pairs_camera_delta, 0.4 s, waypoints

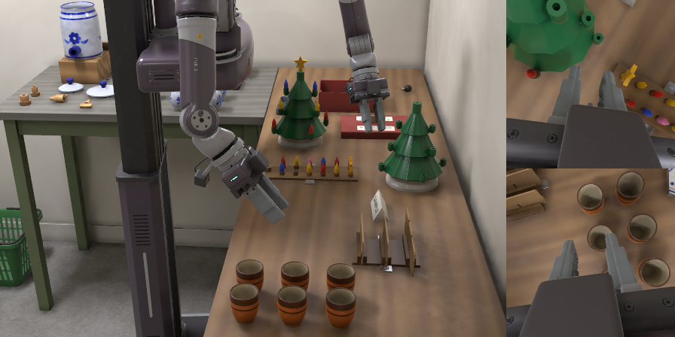R 45 77 1298, 64 74 20, -20 42 -89, 34. L 317 -108 1805, 15 98 -14, -97 12 -20, 24. Base. Camera 805, -3 -90 -42

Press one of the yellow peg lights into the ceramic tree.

R: position x=+0 y=+0 z=+0 | L: position x=-154 y=+39 z=+15 rotation rx=+0.0 ry=+3.7 rz=+2.1 | base forward=+0 left=+0 turn_left=+0.0
